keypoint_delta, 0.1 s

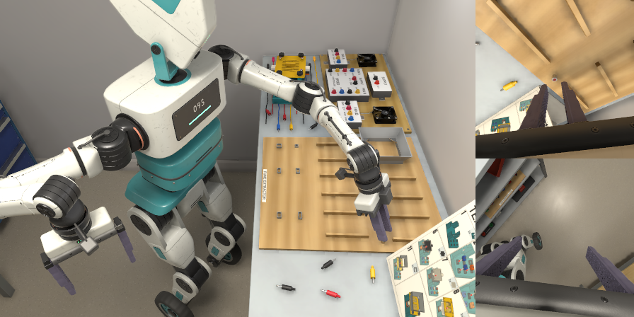R -352 764 451, 0 100 0, -84 0 -54, 128. L 359 934 648, 34 91 -23, 56 0 83, 27. Base. Camera 993, -4 69 72, 100 6 0

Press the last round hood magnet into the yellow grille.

L500509501 B500500500
